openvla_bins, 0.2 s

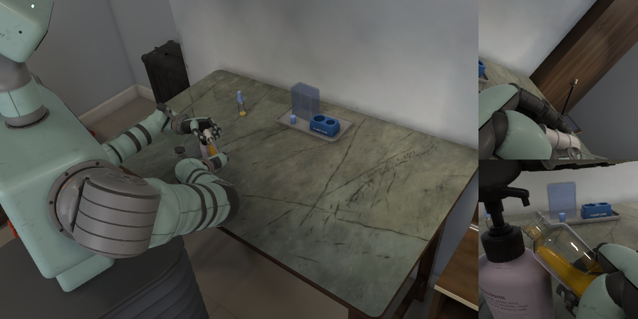R -77 5 1324, -17 6 98, 92 -36 18, 0, tips -6 14 97, 17 29 65, 5 24 60. L -86 -66 1208, 35 57 -75, -93 32 -19, 14, tips 14 -25 104, 18 -51 105, 3 -53 105. Base. Camera 887, -14 -76 -64

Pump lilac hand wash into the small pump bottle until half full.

128 128 128 128 128 128 6 128 128 128 128 128 128 128 128 128 128 128 128 128 128 128 2 128 128 128 128 128 128 128 128 128 128 128 128
